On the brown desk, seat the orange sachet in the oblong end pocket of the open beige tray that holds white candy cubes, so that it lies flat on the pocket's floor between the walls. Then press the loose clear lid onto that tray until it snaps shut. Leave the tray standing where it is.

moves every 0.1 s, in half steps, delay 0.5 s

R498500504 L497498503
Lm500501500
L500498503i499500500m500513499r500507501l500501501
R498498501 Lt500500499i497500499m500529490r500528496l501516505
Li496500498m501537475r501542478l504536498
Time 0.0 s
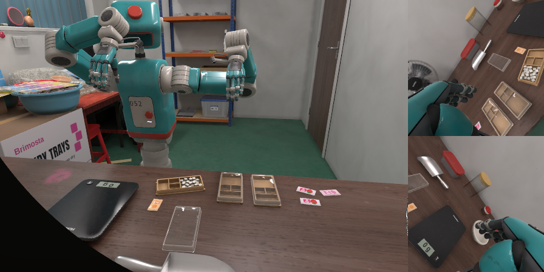C521 R444524413500600500483500401063t510492581i514569582m503570583r492570580l481569568e399504448 L523536427500600500517500599063t510508581i514431582m503430583r492430580l481431568e540536480

Lt500500498i497500498m501528471r502535465l505541479
Lm501513478r501517471l504528469
Lr500503485l501508475
Lm500501495r500500496l500500489
Ll500499496
Lr500500498
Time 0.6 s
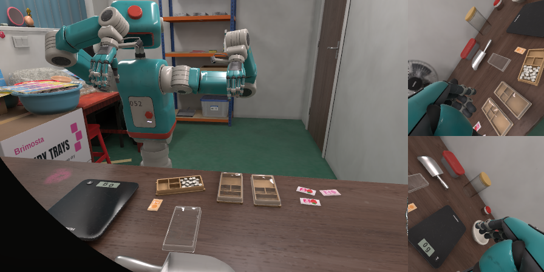C521 R444524413500600500483500401063t510492581i514569582m503570583r492570580l481569568e399504448 L523536427500600500517500598049t510507581i511432582m503464567r492465570l484457571e540536480

Le498510488
Ll500500499
Lr500500499e497514484
Lr500500499e497514480
Le497514480
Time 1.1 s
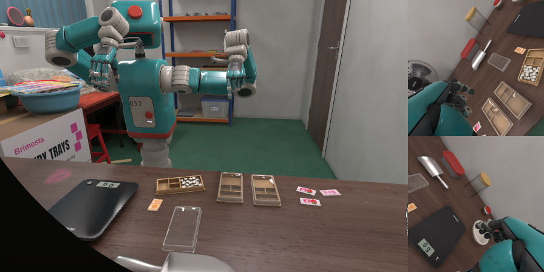C521 R444524413500600500483500401063t510492581i514569582m503570583r492570580l481569568e399504448 L523536427500600500517500598046t510507579i510431580m504471550r493474546l486474541e540536480

Lr500500499e497512484
Le496512483
L497504503t500498499i500504497
L497524503500496500500t500490495i500511493e496528501
R498500504 L497552503498492501500t500488493i500511493e491544515
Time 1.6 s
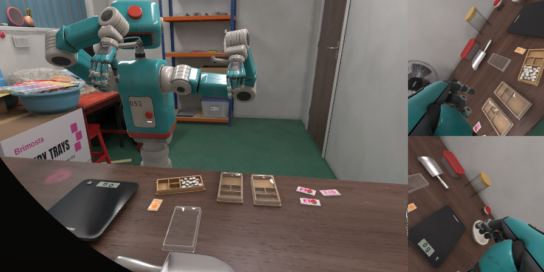C521 R444523413500600500483500401063t510492581i514569582m503570583r492570580l481569568e399504448 L523536427500600500517500598046t510507579i510431580m504471550r493474545l486474540e539539477

L497584503498488501500t500489494i500510495e486558537
L497606503500484503500t500493496i500503498e479562550
L493608498500478503500t500498499i500503500
L480598488500472503500t500496499m500500499
L457576468499460506500t500493499i501506499m501500498r500500499l500500499
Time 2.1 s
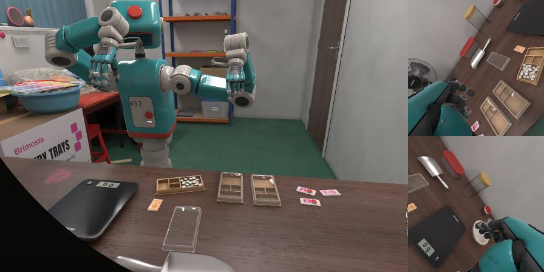C521 R444524413500600500483500401063t510492581i514569582m503570583r492570580l481569568e399504448 L522540426500600500515500599036t510502577i510439576m504471550r493474544l486474540e538544474

L437554450499452508500t500497499i500503499m500500499e505494455
L436534449498452507500t500501500i500499500e510478433
L442522457497458505500m500500501l501500500e511464427
L449518462497460505500e500470423
L454516465497458505500r500500501e480496421
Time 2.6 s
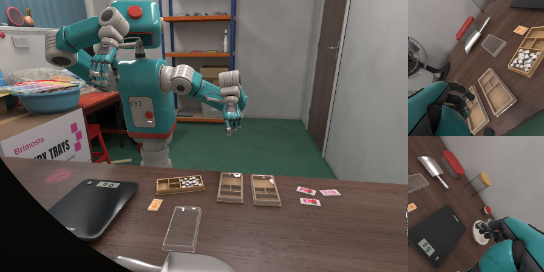C521 R444524413500600500483500401063t510492581i514569582m503570583r492570580l481569568e399504448 L519566424497600500495500600024t510492572i510446573m504471549r493474544l486474540e533559485

L454512465497458505500
L450510463497458505500
L442510460497456505500
L434510456495452507500e424518418
L430510451494448505500e441466411
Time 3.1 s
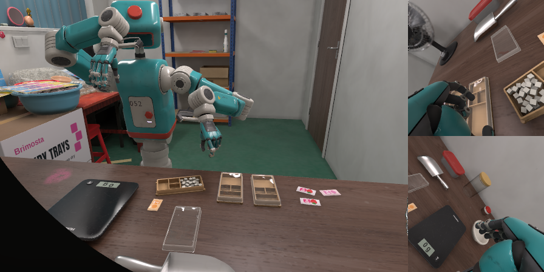C521 R444524413500600500483500401063t510492581i514569582m503570583r492570580l481569568e399504448 L504574411492600495455501589023t510491572i510446573m504471549r493474543l486474539e534554469

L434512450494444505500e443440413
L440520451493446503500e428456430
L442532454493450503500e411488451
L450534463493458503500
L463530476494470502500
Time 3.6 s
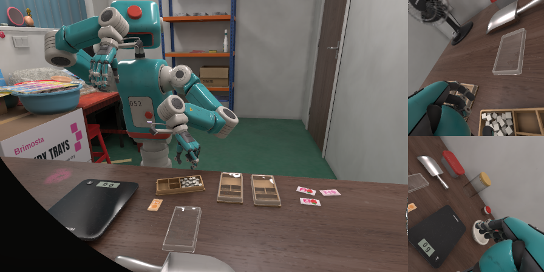C521 R444524413500600500483500401063t510492581i514569582m503570583r492570580l481569568e399504448 L489578399490599488422500563023t510492572i510446573m504471549r493474544l486474539e518562449

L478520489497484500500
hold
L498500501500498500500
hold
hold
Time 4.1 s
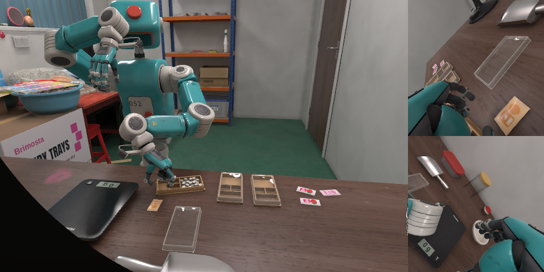C521 R444524413500600500483500401063t510492581i514569582m503570583r492570580l481569568e399504448 L474585386495598479403500522023t510492572i510446573m504471549r493474544l486474539e499555433

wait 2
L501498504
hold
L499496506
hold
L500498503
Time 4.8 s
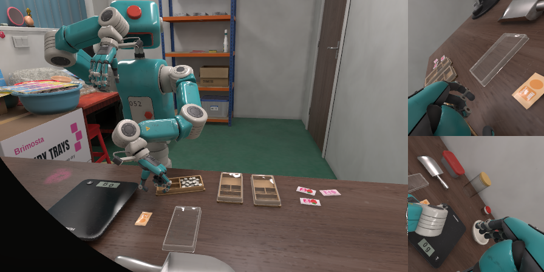C521 R444524413500600500483500401063t510492581i514569582m503570583r492570580l481569568e399504448 L472587385496597478402500517023t510492572i510446573m504471549r493474544l486474539e494555432

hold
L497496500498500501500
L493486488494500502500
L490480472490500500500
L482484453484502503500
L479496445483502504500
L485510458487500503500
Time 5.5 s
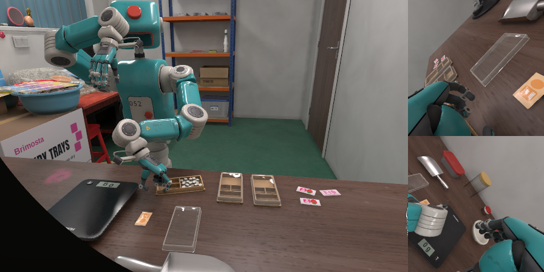C521 R444524413500600500483500401063t510492581i514569582m503570583r492570580l481569568e399504448 L472587385496597478402500517023t510492572i510446573m504471549r493474544l486474539e494555432

L491516479491500502500
L496510495
L501502502
L501500504
hold
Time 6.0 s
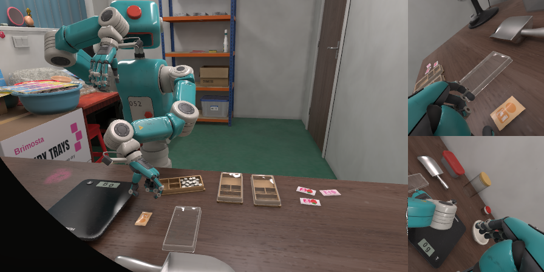C521 R444524413500600500483500401063t510492581i514569582m503570583r492570580l481569568e399504448 L469584374494594467402500518023t510492572i510446573m504471549r493474544l486474539e488552430

hold
hold
hold
hold
hold
L499502506
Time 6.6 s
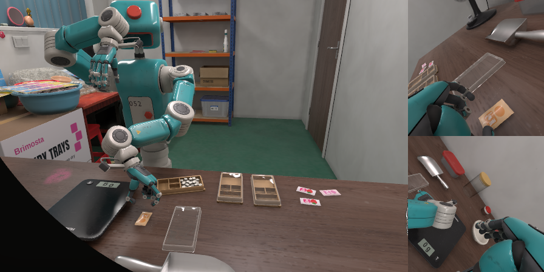C521 R444524413500600500483500401063t510492581i514569582m503570583r492570580l481569568e399504448 L468587372493593465402500518023t510492572i510446573m504471549r493474544l486474539e484552430

L501506507
L501508504
L501506504
L501506504
L501508504
L501508504
L499508506
L499508506
L501506504
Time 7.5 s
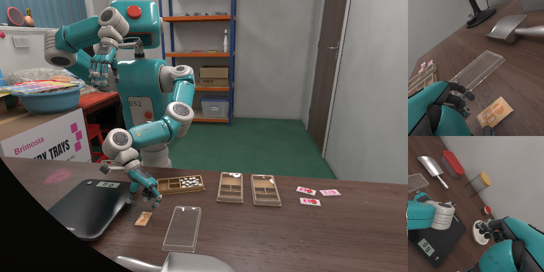C521 R444524413500600500483500401063t510492581i514569582m503570583r492570580l481569568e399504448 L468589372493593465402500518023t510492572i510446573m504471549r493474544l486474539e484553430

L501506504
L501506504
L501504504
L501504504
L501504504
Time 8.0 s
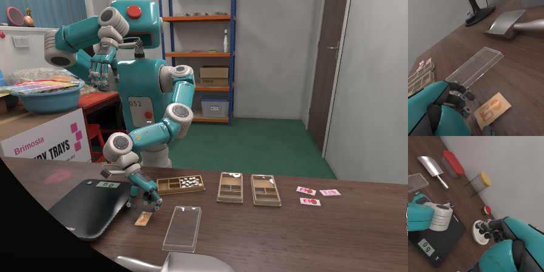C521 R444524413500600500483500401063t510492581i514569582m503570583r492570580l481569568e399504448 L468591372493593465402500518023t510492572i510446573m504471549r493474544l486474539e483554431

L500504503
L498504504
L499504506
L502504506
L501506504
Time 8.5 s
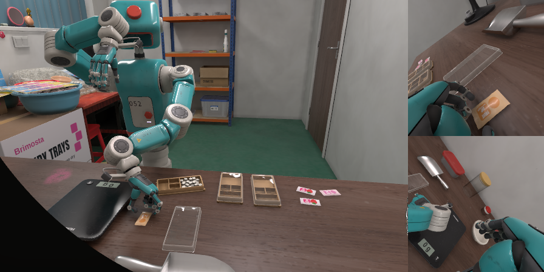C521 R444524413500600500483500401063t510492581i514569582m503570583r492570580l481569568e399504448 L468593372493593465402500518023t510492572i510446573m504471549r493474544l486474539e483555431

L501498504
L501496504i499500500
Li499501500
hold
hold
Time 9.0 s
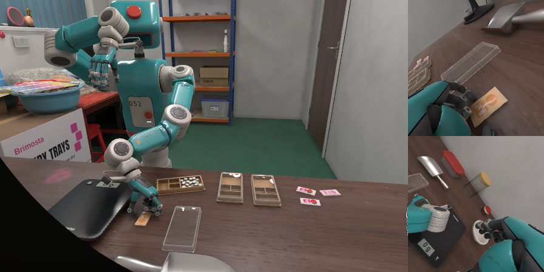C521 R444524413500600500483500401063t510492581i514569582m503570583r492570580l481569568e399504448 L468595372493593465402500518023t510492572i510446573m504471549r493474544l486474539e482555431

hold
Lt500496500i500505500
hold
hold
Li500505500
Lt501498500i501505500
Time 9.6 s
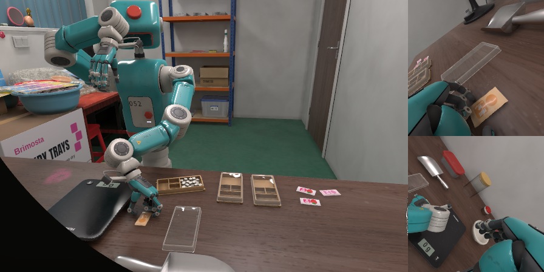C521 R444524413500600500483500401063t510492581i514569582m503570583r492570580l481569568e399504448 L468595372493593465402500518023t510492572i510447573m504471549r493474544l486474539e482555431

Lt501496500i501505500
Lt501495500i501505500
Li500505500
Lt500499499i500502499r500500499
L501500504t500495498i501505497m500500498r500500498l500500499
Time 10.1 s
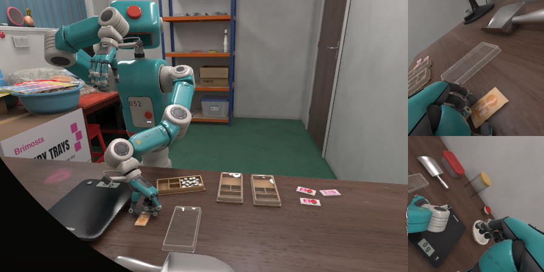C521 R444524413500600500483500401063t510492581i514569582m503570583r492570580l481569568e399504448 L468595372493593465402500518016t510488572i511453573m504471549r493474544l486474539e482555431

Ll500500498
Lt500493498i501506498m500500498r500500498
Lt500495499i500505499m500500498r500500498
Lt500496499i500504499m500500498l500500499
Lm500500498l500499499
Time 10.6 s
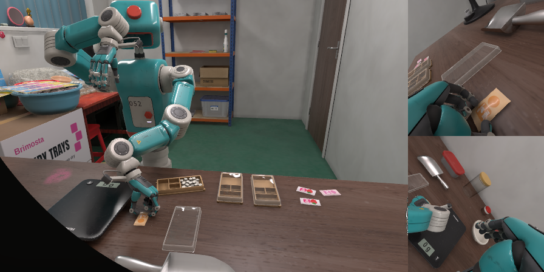C521 R444524413500600500483500401063t510492581i514569582m503570583r492570580l481569568e399504448 L468595372493593465402500518012t511486572i511456573m504471549r493474544l486474539e482555431

L501498504t500495499i501505499r500499499
L501494504t500494499
L501488504t500495499m500500499r500499499
L502474509500504500500i500504498
L503462513500508500500t500496499
L504456517502514499500
L505456519503522497500m500500501
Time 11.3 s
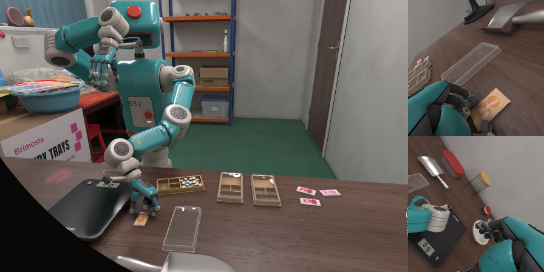C521 R444524413500600500483500401063t510492581i514569582m503570583r492570580l481569568e399504448 L468595372493593465402500518012t511486572i511456573m504471545r493474541l486473536e482555431

L504470517502534496500
L504486517503542495500
L505496516505548493500
L504498515505550493500
L504498515505550493500
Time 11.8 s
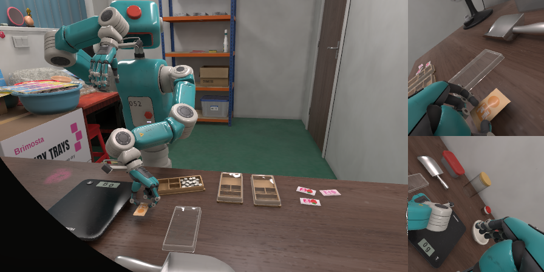C521 R444524413500600500483500401063t510492581i514569582m503570583r492570580l481569568e399504448 L468588374491594466403500524012t511486572i511456573m504471544r493473540l486473536e488555431

L503498516506550495500e539490510
L503498516505550496500e539486510
L504498515503550495500
L504498515505550493500
L501498514505552493500
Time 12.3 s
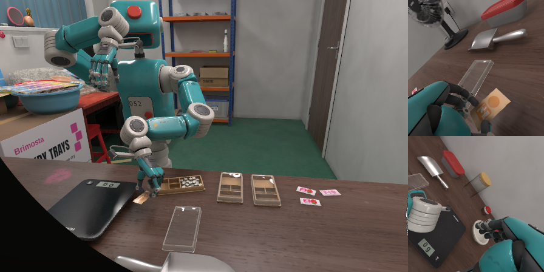C521 R444524413500600500483500401063t510492581i514569582m503570583r492570580l481569568e399504448 L469584378484595474419503559012t511486572i511456573m504471545r493473540l486473536e500555433

L501498514503552495500
L503498516503550495500
L503498516505550493500
L501498514505550493500
L501498514502550493500
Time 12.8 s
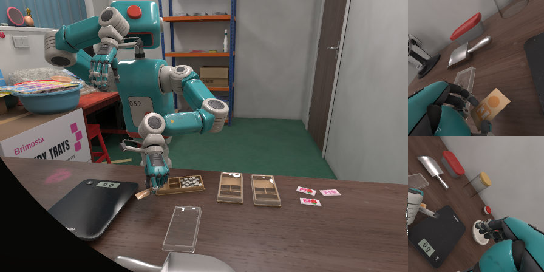C521 R444524413500600500483500401063t510492581i514569582m503570583r492570580l481569568e399504448 L470584381480597487455503589012t511486572i511456573m504471545r493473540l486473536e511552437

L503498516501550494500
L501498517498550494500
L501498517495552494500
L502498519495552494500
L502498519495550494500
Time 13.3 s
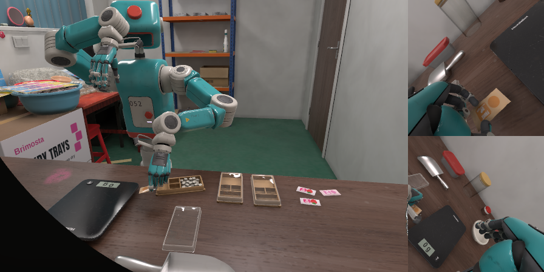C521 R444524413500600500483500401063t510492581i514569582m503570583r492570580l481569568e399504448 L471584385483599501506500600012t511486572i511456573m504471545r493473540l486473536e518549441

L501498517495550494500
L501498517495552494500
L502498519497552493500
L502498519497550493500
L499498518495550494500e494494492
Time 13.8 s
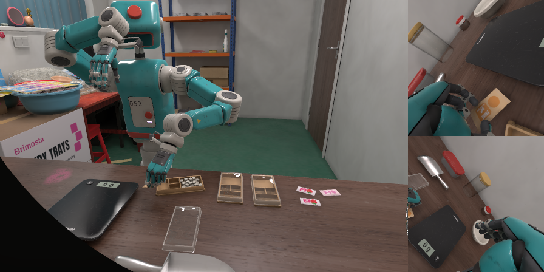C521 R444524413500600500483500401063t510492581i514569582m503570583r492570580l481569568e399504448 L472584389490599505547501588012t511486572i511456573m504471545r493473540l486473536e521547443

L501498520495552494500
L502498522495552494500
L503500523496550495500
L504500525496540498500
L503498520496528498500
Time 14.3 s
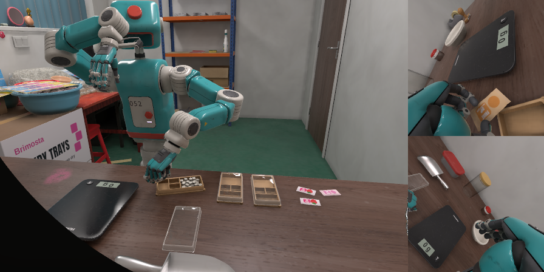C521 R444524413500600500483500401063t510492581i514569582m503570583r492570580l481569568e399504448 L473584393498600504582500558012t511486572i511456573m504471545r493473540l486473536e522546443

L502498512497516500500
L499498506
hold
hold
hold
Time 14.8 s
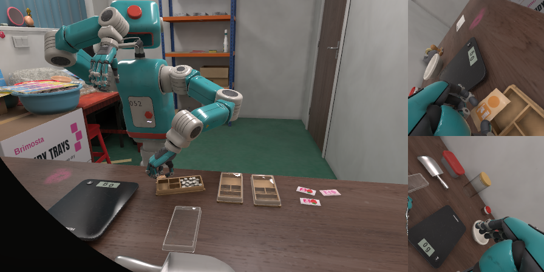C521 R444524413500600500483500401063t510492581i514569582m503570583r492570580l481569568e399504448 L474584398502600500599498517012t511486572i511456573m504471545r493473540l486473536e522546442

hold
hold
L497500503
L497500503499500498500
L498498501
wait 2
L500506503501500502500
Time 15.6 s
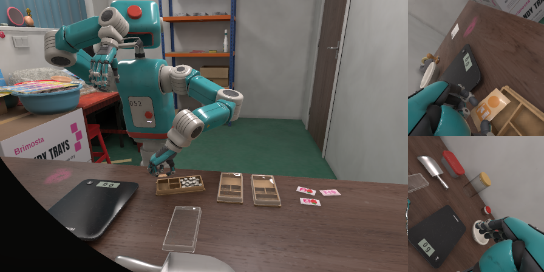C521 R444524413500600500483500401063t510492581i514569582m503570583r492570580l481569568e399504448 L475584399502600498599498510012t511486572i511456573m504471545r493473540l486473536e522546443

L500512503
L498516504500500503500
L498516504
L498514501
L498514501
L500510503
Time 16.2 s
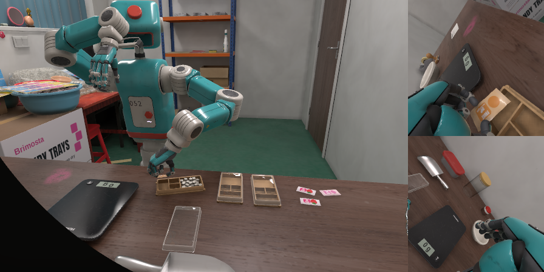C521 R444524413500600500483500401063t510492581i514569582m503570583r492570580l481569568e399504448 L475585399502600498599498510012t511486572i511456573m504471545r493473540l486473536e522546443

L500504503500502500500t500497499i501503499
L498502504t500499500i500501500
Lt500501500i500499500
Lt499504500i499497500
Lt499506500i499494500
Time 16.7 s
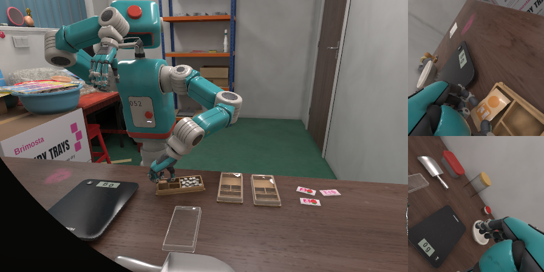C521 R444524413500600500483500401063t510492581i514569582m503570583r492570580l481569568e399504448 L474589399501600499600499510012t511486572i511456573m504471545r493473540l486473536e521548443

Lt499503500i499493500m500500502r500500501l500500501
Lt500501500m500500503l500501502
hold
L498496501t500499500m500500502r500500501l501501502
L498490501t500499500r500500501
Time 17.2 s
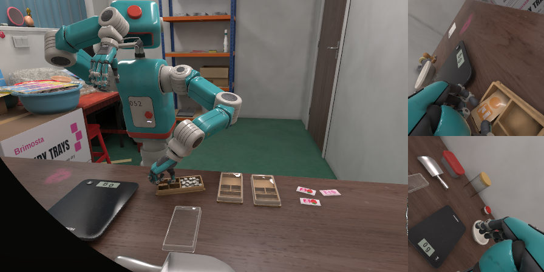C521 R444524413500600500483500401063t510492581i514569582m503570583r492570580l481569568e399504448 L474590399501600499600499509014t511487572i511455573m504471545r493473540l486473536e521548443

L500480503r500500501
L500468503r500500501l500500501
L498462504r500500501
L498466504r500500501
L500476503r500500501
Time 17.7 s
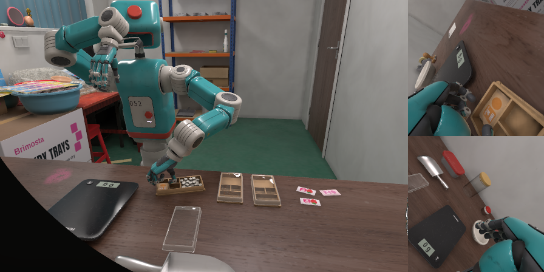C521 R444524413500600500483500401063t510492581i514569582m503570583r492570580l481569568e399504448 L474590399501600499600499509020t510490572i510448573m504471548r493473541l486474538e521548443

L498488501
hold
hold
hold
Li500500501m500500501
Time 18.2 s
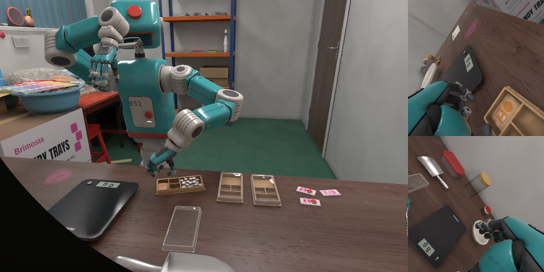C521 R444524413500600500483500401063t510492581i514569582m503570583r492570580l481569568e399504448 L474583399501600499600499509019t510489572i510448573m504471549r493473543l486474539e522546443

Lt501503504i500496505m500499508r500501504
Lt500509509i501489509m499491523r500500516l501502508
Lt500516509i503485508m498471532r498484533l499494525
Lt500515505m499462526r498463533l496473532
Li503494500m500470511r497461521l494459521
Lt500505499i502498499m500481501r500470506l495464506
Lr501486499l499481497
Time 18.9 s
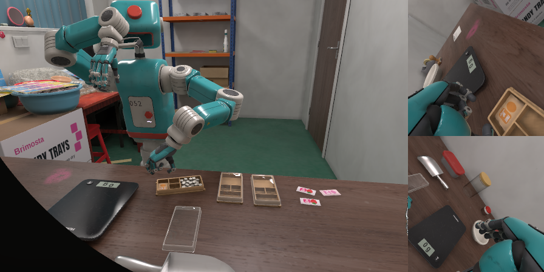C521 R444524413500600500483500401063t510492581i514569582m503570583r492570580l481569568e399504448 L474581399501600499600499509022t510490574i510446577m504472553r493474545l486475540e522545442

Lr501493499l501493497
L501498502500492500500i500497499l501496498
L502496496503482503500l500497498
L507496489505466503500
L510498484508452507500
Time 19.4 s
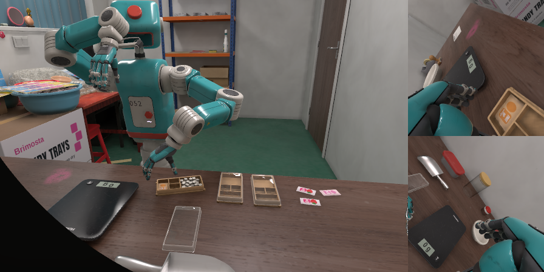C521 R444524413500600500483500401063t510492581i514569582m503570583r492570580l481569568e399504448 L474581399501600499600499509063t510507581i514433583m503433583r491434581l481437571e522545442

L512498480509442508500
L512496477511440507500
L514496479511440507500
L512496480509438508500e505492503
L512498480509438508500e503492500
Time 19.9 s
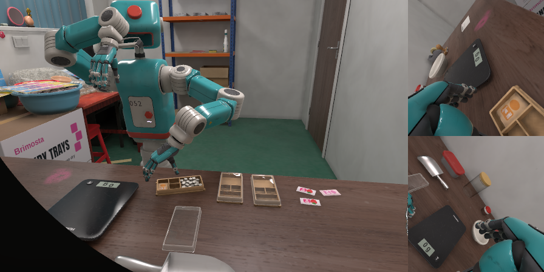C521 R444524413500600500483500401063t510492581i514569582m503570583r492570580l481569568e399504448 L476581397499600502596501527063t510508581i514432583m502430582r492430580l482433569e523545443

L514496479511440507500
L512498480509440508500
L512498480508438509500
L512498480505438509500
L512496480502438509500
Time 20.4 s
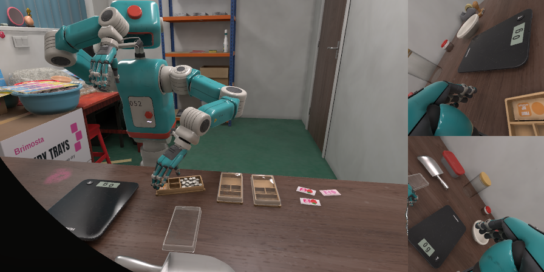C521 R444524413500600500483500401063t510492581i514569582m503570583r492570580l481569568e399504448 L480581390488599508562502578063t510508581i514432582m502430582r492430580l482434569e525543445

L513498482499438511500
L512500483497440513500
L512500483494440512500
L512498480494438512500
L512498480494438512500
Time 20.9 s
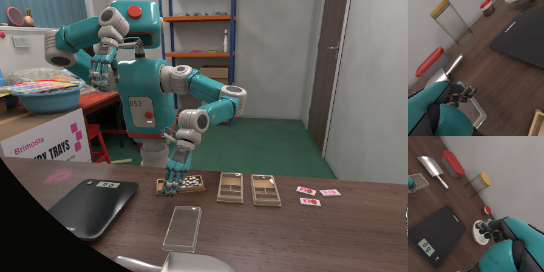C521 R444524413500600500483500401063t510492581i514569582m503570583r492570580l481569568e399504448 L483580384477597505516499599063t510508581i514432582m502430582r492430580l482434569e525544445

L511498481494438512500e477508480
L512500483496438511500
L512498483496440511500
L511500481494440512500
L511502481493438511500
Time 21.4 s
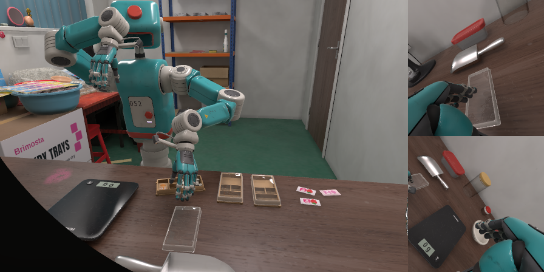C521 R444524413500600500483500401063t510492581i514569582m503570583r492570580l481569568e399504448 L486580378469594486461501592063t510508581i514432582m502430582r492430580l482434569e523546444

L509506482491438508500
L507510484489440506500
L507512487490448503500
L505508491491460502500
L502504496496474501500
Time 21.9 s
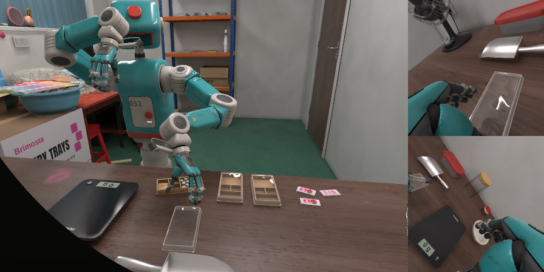C521 R444524413500600500483500401063t510492581i514569582m503570583r492570580l481569568e399504448 L490581372473589464417498556063t510508581i514432582m502430582r492430580l482434569e516549439

hold
hold
hold
L498506504
L498516504
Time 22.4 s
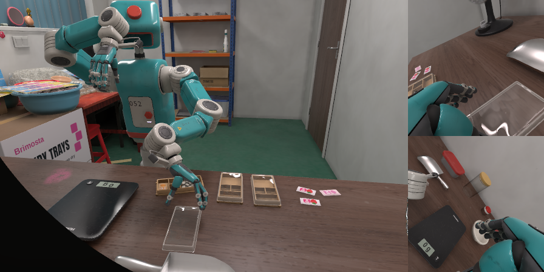C521 R444524413500600500483500401063t510492581i514569582m503570583r492570580l481569568e399504448 L493583367490585448401496513063t510508581i514432582m502430582r492430580l482434569e505552434

L498520504
L498518504
L500514503
L500510503
L498508504
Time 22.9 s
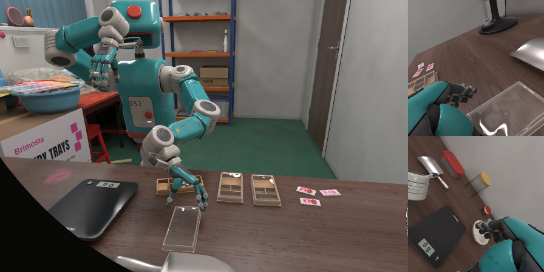C521 R444524413500600500483500401063t510492581i514569582m503570583r492570580l481569568e399504448 L493585367491585448401496510063t510508581i514432582m502430582r492430580l482434569e503552433

L497506505
L494502505
L491498505e489494493
L488500504499500496500
L491502505498500491500
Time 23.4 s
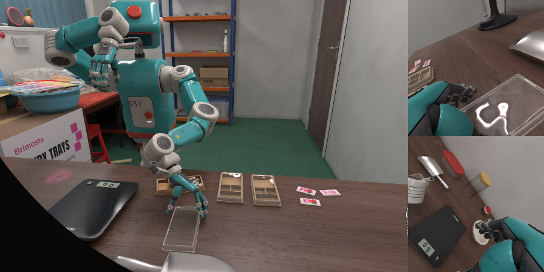C521 R444524413500600500483500401063t510492581i514569582m503570583r492570580l481569568e399504448 L493589366491585448401496511063t510508581i514432582m502430582r492430580l482434569e502554434

L494504505497500487500
L497504505497498484500
L498504504499500486500
L498502504500500490500l499497499
L498498504499500496500
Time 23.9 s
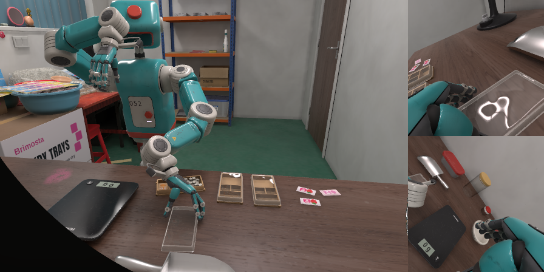C521 R444524413500600500483500401063t510492581i514569582m503570583r492570580l481569568e399504448 L491591367493585448401499511063t510508581i514432582m502430582r492430580l482434569e501554433

L498498504499500498500
hold
Lt500493501i500503500m500506500r500505500l501504502
Lt500492501i500504500
Li500503500m500506500r500505500
